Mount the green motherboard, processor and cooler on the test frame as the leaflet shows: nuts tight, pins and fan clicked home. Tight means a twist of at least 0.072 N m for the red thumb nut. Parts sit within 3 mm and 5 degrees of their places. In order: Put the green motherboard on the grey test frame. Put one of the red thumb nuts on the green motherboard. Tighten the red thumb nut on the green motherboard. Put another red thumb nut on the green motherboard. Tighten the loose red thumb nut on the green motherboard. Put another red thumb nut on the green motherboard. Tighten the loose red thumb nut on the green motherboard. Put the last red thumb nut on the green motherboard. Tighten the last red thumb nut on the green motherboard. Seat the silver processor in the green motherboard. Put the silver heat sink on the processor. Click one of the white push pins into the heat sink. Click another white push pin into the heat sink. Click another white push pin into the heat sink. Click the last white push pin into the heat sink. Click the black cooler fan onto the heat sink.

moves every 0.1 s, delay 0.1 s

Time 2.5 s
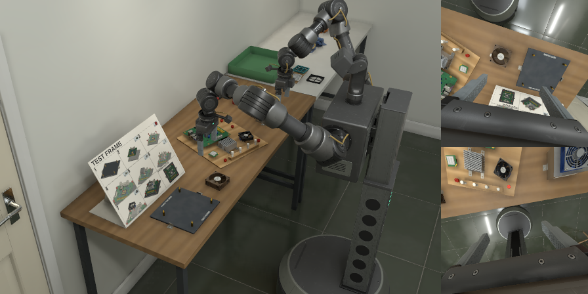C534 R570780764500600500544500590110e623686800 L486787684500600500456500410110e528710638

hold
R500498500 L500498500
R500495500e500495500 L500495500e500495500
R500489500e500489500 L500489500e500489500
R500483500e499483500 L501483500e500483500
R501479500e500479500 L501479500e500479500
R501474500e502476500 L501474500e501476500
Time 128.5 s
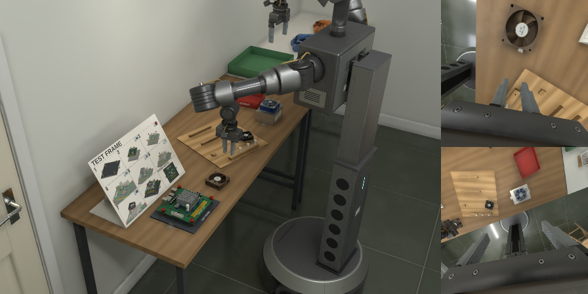C534 R567724815500600500561500579110e626631839 L511821725500600500414500552026e484725675

L530502559
L524509547
L517516532
L509520516
L503518505501501500500
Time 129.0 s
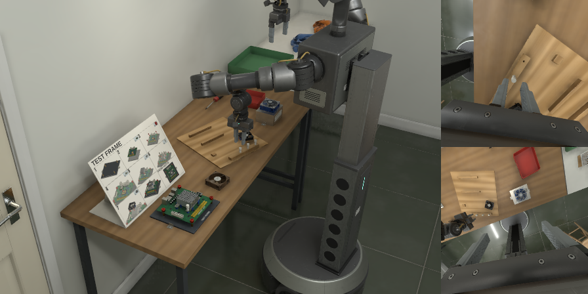C534 R567724815500600500561500579110e626631839 L523825748500600499415501552026e482731709

L500511499e502506500
hold
hold
hold
hold
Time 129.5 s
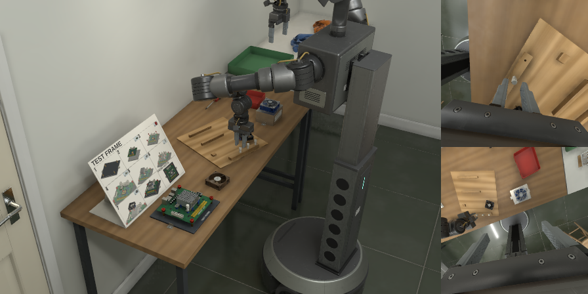C534 R567724815500600500561500579110e626630839 L523829749500600500415500553026e483734711

L500506500
L500512500500499500500
L500515500
L500512500
L500508500
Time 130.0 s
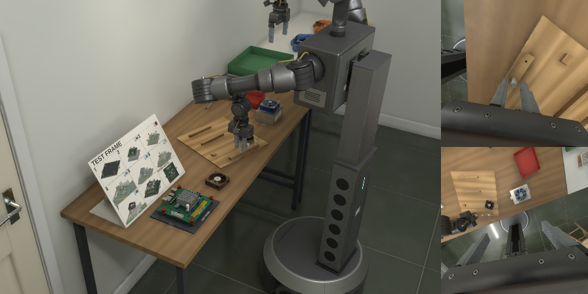C534 R567724815500600500561500579110e626630839 L523833749500600500415500553026e483737711

L500503500
hold
L500499499500500500480
hold
L500500500
hold
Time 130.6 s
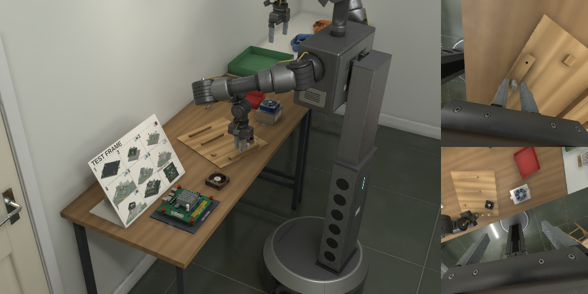C534 R567724815500600500561500579110e626630839 L523834748500600500415500552012e484738710

hold
hold
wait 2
L500491500
L500479499
L497464495
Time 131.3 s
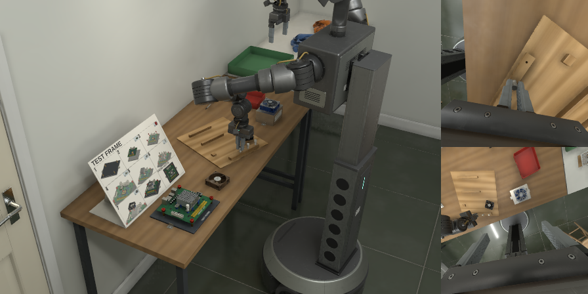C534 R567724815500600500561500579110e626630839 L523832749500600500415500553011e484738710

L493455489
L483459475e492463466
L473471460e496468444
L466485448500499500500
L462494443
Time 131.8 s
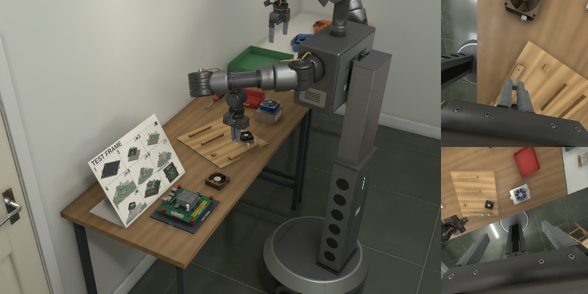C534 R567724815500600500561500579110e626631839 L516815738500600500415500553011e480723699

L460500440500499500500
L460500440
L461500441500499501500
L462500443500499501500
L461500442
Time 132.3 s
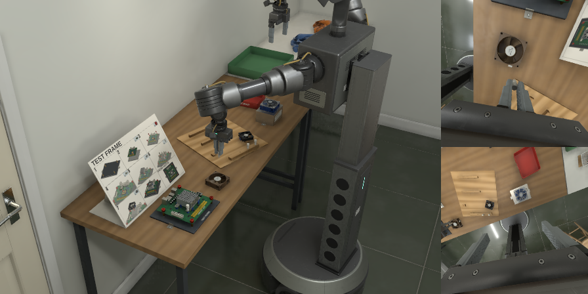C534 R567724815500600500561500579110e626631839 L496814710500600501414500551011e489719659

L460500441499499500500
L460500442
L460500441499499501500
L461500443500499501500
L465502447
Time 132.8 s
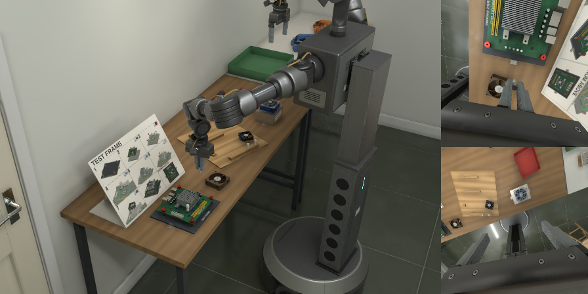C534 R567724815500600500561500579110e626631839 L476815682500600500413500550011e503717637

L472511458
L480520471
L489524485
L495522495e492502507
L499515500
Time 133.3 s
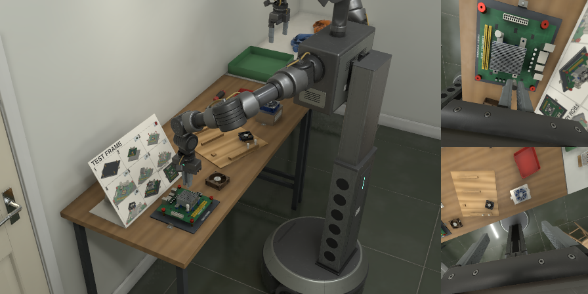C534 R567724815500600500561500579110e626631839 L465822666500600500413500549011e505718634

L501508501
L501503500500499500500
hold
L500500500
hold
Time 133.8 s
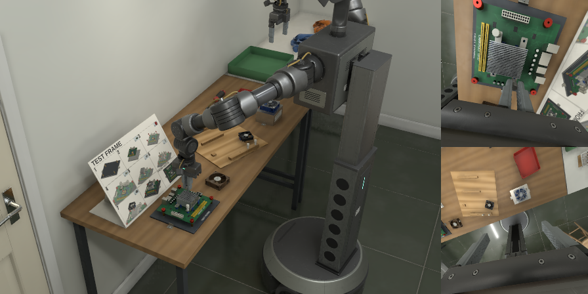C534 R567724815500600500561500579110e626631839 L465825666500600500413500549011e504719636

hold
hold
L501502500
L500504500
L500505499
L500504500
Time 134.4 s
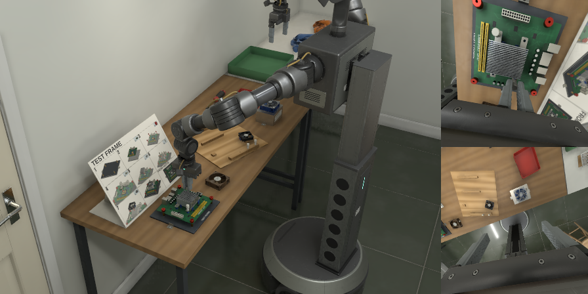C534 R567724815500600500561500579110e626631839 L465826666500600500413500549011e503719637

L500504500
L500504500
hold
hold
hold
L500504500
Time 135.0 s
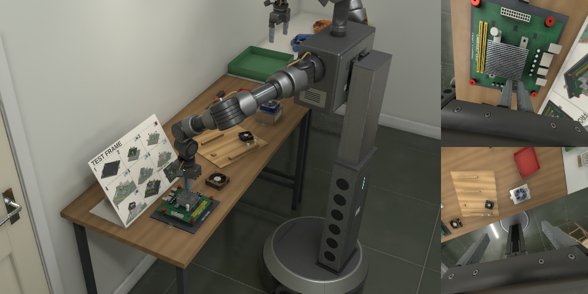C534 R567724815500600500561500579110e626631839 L465827666500600500413500549011e503719637

L501506500
L501508500
L501509500
L501511500
L500512500
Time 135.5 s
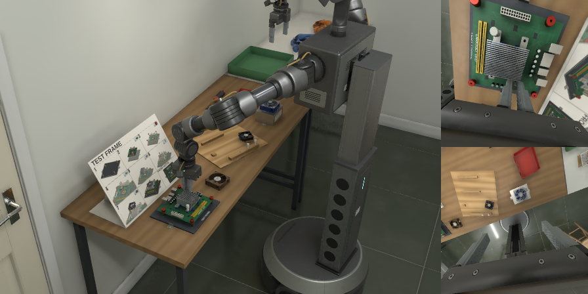C534 R567724815500600500561500579110e626631839 L465828666499600500413499548011e503720637

L500510500
L501508500
L501504500
L501500500
L501499500
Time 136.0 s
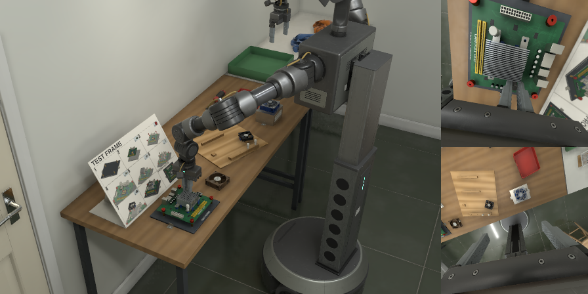C534 R568724815500600500561500579110e626631839 L465829666499600500413499548011e502720638

hold
hold
hold
hold
L500500500500500500500
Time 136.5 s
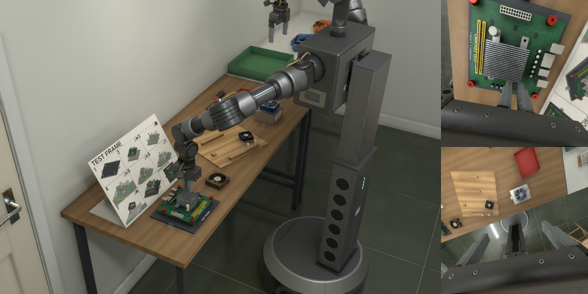C534 R567724815500600500561500579110e626631839 L465829666499600500413500549011e503720638

hold
hold
hold
L500500500500500500511
hold
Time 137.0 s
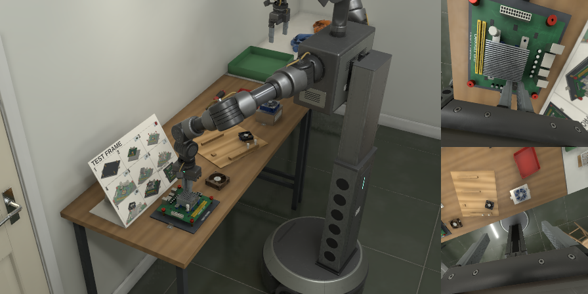C534 R567724815500600500561500579110e626631839 L465829666499600500413499549011e503720638

hold
hold
L501496501
L501486501
L505478506
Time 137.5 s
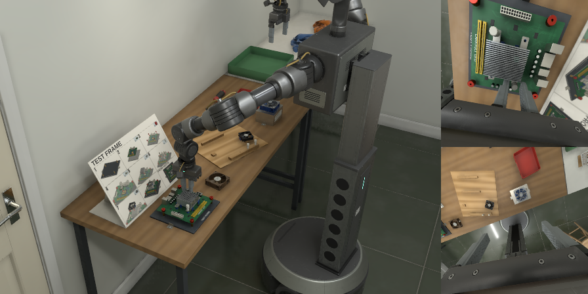C534 R567724815500600500561500579110e626631839 L465828666500600500413500549022e503720637

L513478517500501499500
L522484531500501499504
L531492544
L538497555499501500500
L542500560
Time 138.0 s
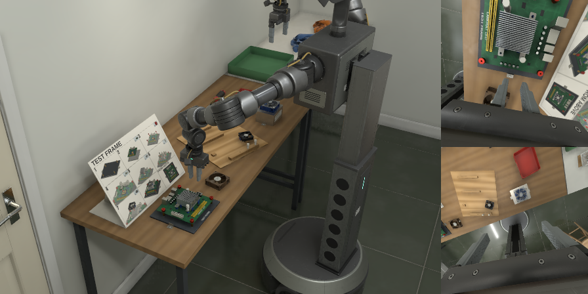C534 R567724815500600500561500579110e626631839 L477821682500600500413500550026e502718638

L543500560500501500500e475504532
L543500559e472503539
L543500560
L543500559500501499500
L543500560
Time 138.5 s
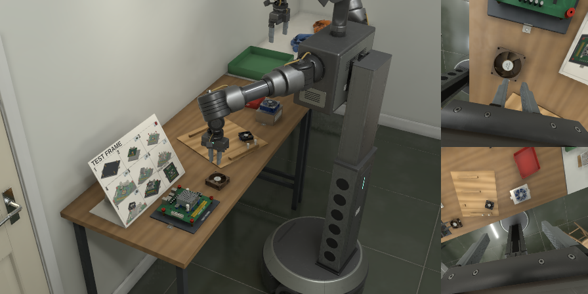C534 R567724815500600500561500579110e626630839 L496821707499600499414500550026e492720653

L542499560e473511576
L543500560500501500500e476510583
L543500559e483509589
L543500560501501500500
L542500558
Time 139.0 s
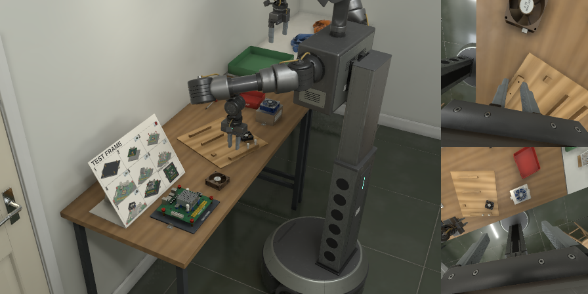C534 R567724815500600500561500579110e626631839 L519821738499600499415500552026e481727699

L539502554500501499500e509502587
L531509543e512500571
L521515530
L512520515
L504519505
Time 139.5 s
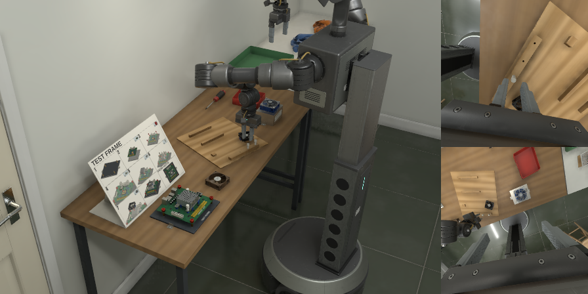C534 R567724816500600500561500579110e626631839 L533825756500600499415501553026e485728727

hold
L499504499
hold
hold
hold
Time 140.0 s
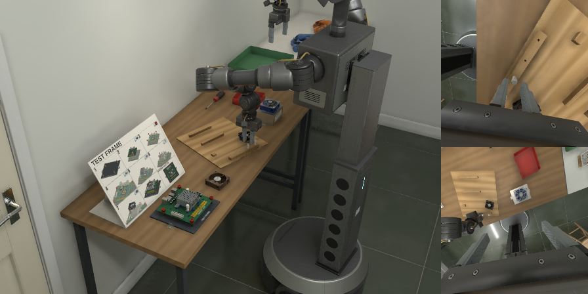C534 R567724815500600500561500579110e626631839 L533829757500600499415501553026e486733728

hold
L500506499
L500511499501500501500
L500514500
L500513500
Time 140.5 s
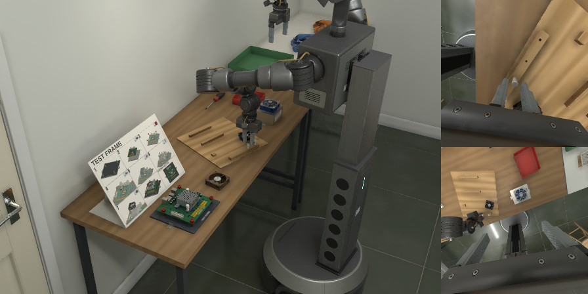C534 R567724815500600500561500579110e626631839 L533831757500600500415500553026e487735728

L500508500
hold
hold
L500500500500500500480
hold
hold
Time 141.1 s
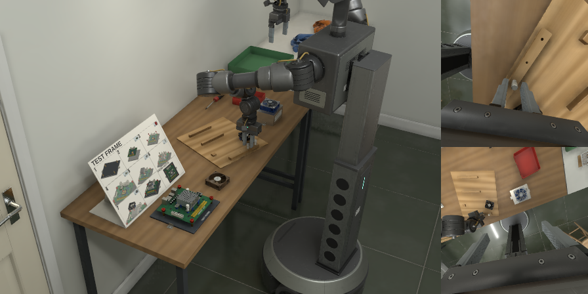C534 R567724815500600500561500579110e626631839 L533834757499600500415499553026e487738727

hold
hold
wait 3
L500490500
L500478499
L496462495
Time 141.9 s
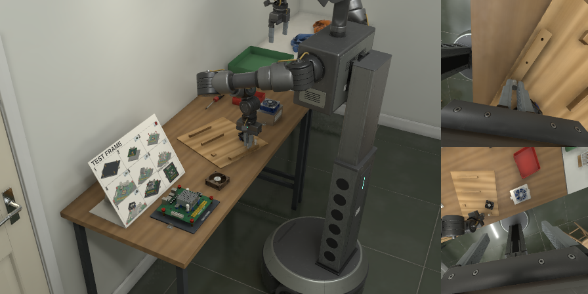C534 R567724815500600500561500579110e626631839 L533832757499600500415499553011e487735727

L491454487e489459488
L481459472e486460466
L471472457e485470439
L464487445499499499500e488483416
L460495440e497490406
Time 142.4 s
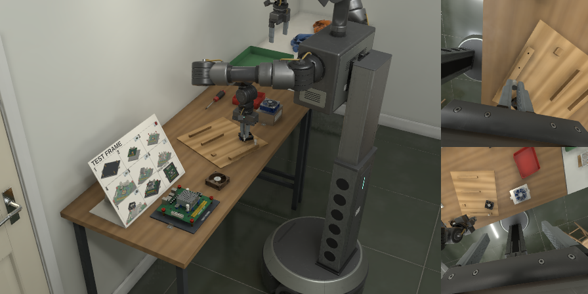C534 R567724816500600500561500579110e626631839 L526815748499600500415499553011e481721715

L459500438500499500500e507494402
L459500439500499500500e517495404
L459500440e525495409
L459500440e530492418
L458500439500499501500
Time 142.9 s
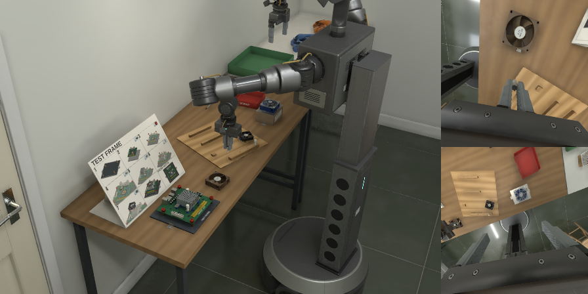C534 R567724815500600500561500579110e626631839 L504814716501600500414500552011e488716662

L458500439
L459500439499499500500
L459500440
L459500440
L459500441500499501500
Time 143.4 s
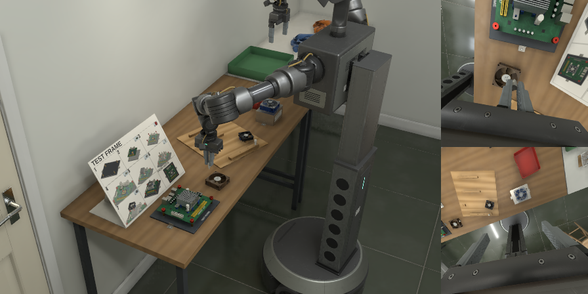C534 R567724815500600500561500579110e626631839 L485814690501600500414501550011e501716640

L459500440
L458500439
L460500442
L461502444499499500500
L468510455
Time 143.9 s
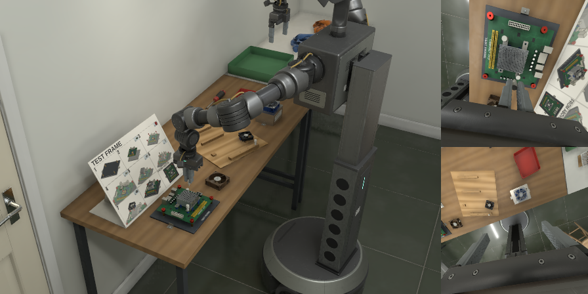C534 R567724815500600500561500579110e626631839 L465815661501600501413500549011e509717631

L477519469
L487524484e488504513
L494523494e490505511
L499516501e495502507
L501509501e499504503
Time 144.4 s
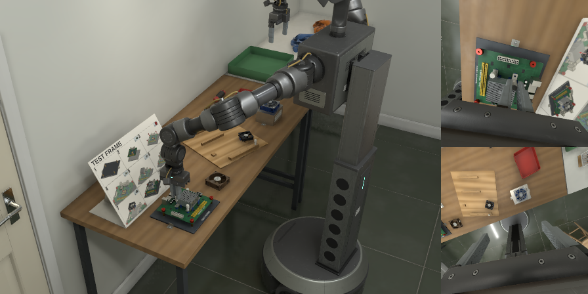C534 R567724815500600500561500579110e626631839 L455823647501600500413501549011e504718636

L501504501e500502501
Le500500501
hold
hold
hold
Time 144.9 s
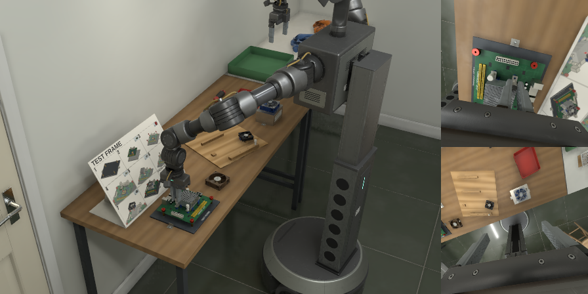C534 R567724815500600500561500579110e626630839 L455825648501600500413501549011e503719637

L500500500
L500501500500500501500
L499503500
L500504500
L500505500
L500505500
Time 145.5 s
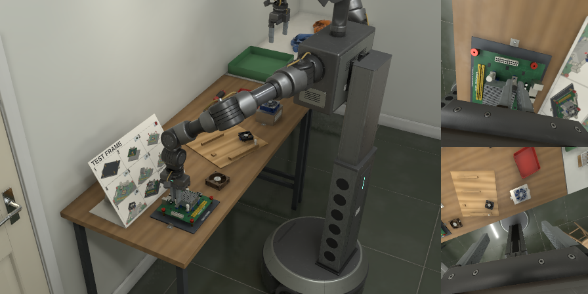C534 R567724815500600500561500579110e626631839 L455826648500600500413500549011e503719637

L500504500
hold
hold
hold
L500505500
L500507500
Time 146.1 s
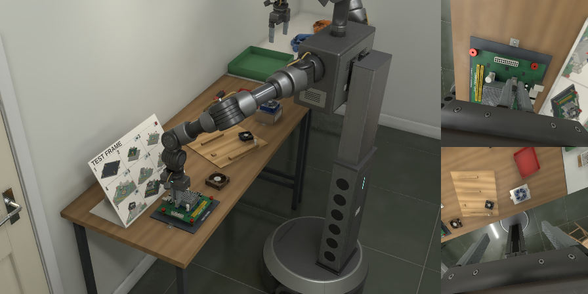C534 R567724815500600500561500579110e625630839 L454827648500600500413500549011e503720638

L500508500
L500509500
L500511500
L500513500
hold
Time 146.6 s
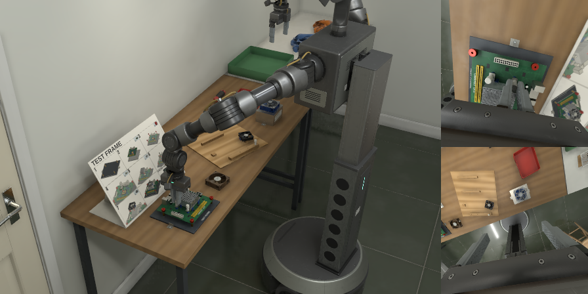C534 R568724815500600500561500579110e625630839 L455828648499600500413499548011e502720638

L500510500
L500503500
L500499500
hold
hold
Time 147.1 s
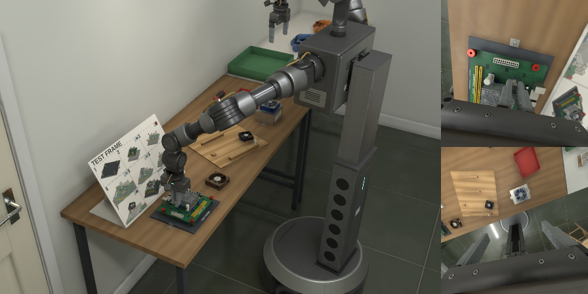C534 R567724815500600500561500579110e626631839 L455829648500600500413500549011e502720638

hold
L500498501500500500511
L500498501500500500500
hold
hold
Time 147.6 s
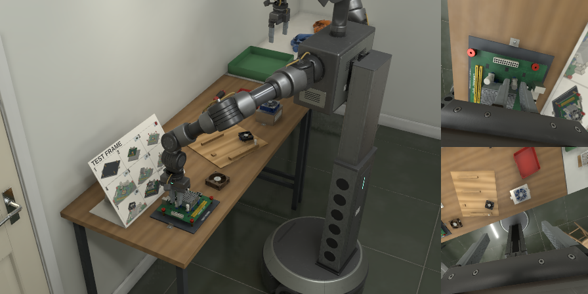C534 R567724815500600500561500579110e626630839 L455829648500600500413500549022e502720638

L500498500
L501490501
L503481504
L511478515
L520482527500500500504
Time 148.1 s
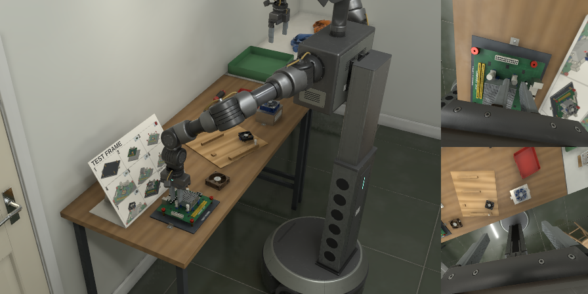C534 R567724815500600500561500579110e626630839 L455824649500600500413500549022e504719636

L531489543500501500500
L538496554
L543500560
L544500562
L544500562500501499500
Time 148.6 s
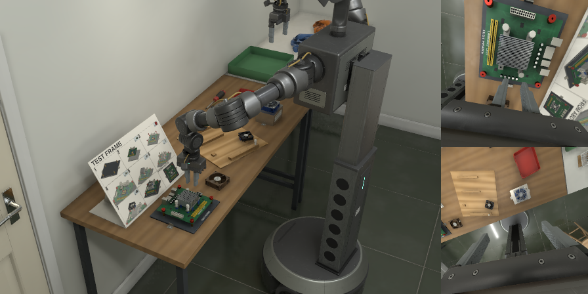C534 R567724815500600500561500579110e626630839 L472821671499600500413500549026e507718633

L545500562e477502525
L545501562e472503533
L544500562e468503542
L544500562500501500500
L544499562
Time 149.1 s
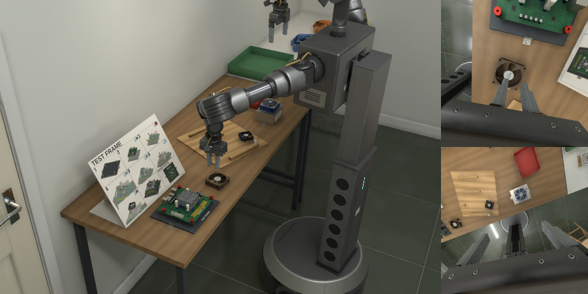C534 R567724815500600500561500579110e626631839 L494821700500600499414500550026e496719646

L544500561
L544500562501501499500e471512580
L544500561e477510590
L544500561
L544500562
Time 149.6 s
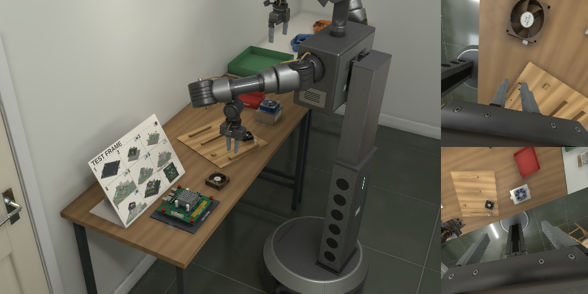C534 R567724815500600500561500579110e626631839 L518821732499600500415500552026e481725692

L544500562
L544500561500501500500e513502599
L542501557e522493595
L536506549e523498575
L528513537e521509550
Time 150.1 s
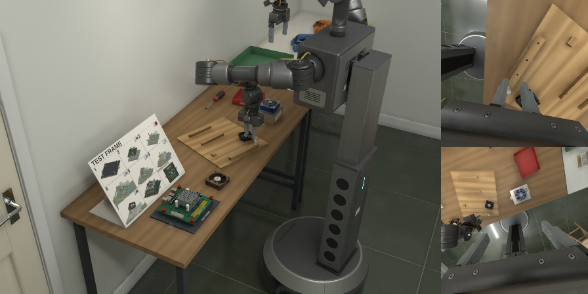C534 R567724815500600500561500579110e626631839 L537821757499600500415500553026e486727730

L516519521
L506520509
L500514501
L499506499
L500501500
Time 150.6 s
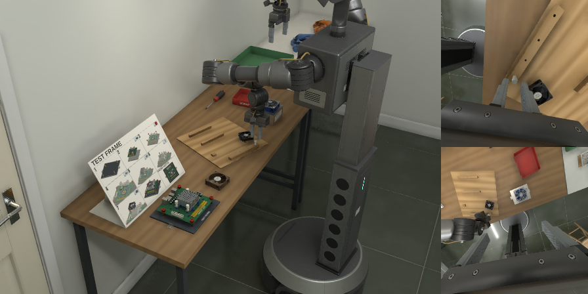C534 R567724815500600500561500579110e626631839 L542829765500600500415500553026e493733743

hold
hold
hold
L499506499
L499511499500501499500
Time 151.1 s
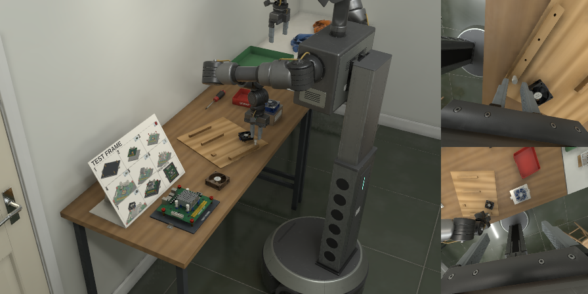C534 R567724815500600500561500579110e626631839 L542829765500600500415500553026e493733743

L500514499
L500513500
L500508500
hold
hold
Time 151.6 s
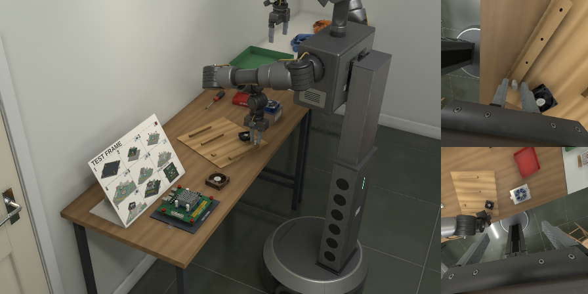C534 R567724815500600500561500579110e626631839 L542834765500600500415501553026e493738741

L500500500500500500480
hold
hold
hold
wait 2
L500489500
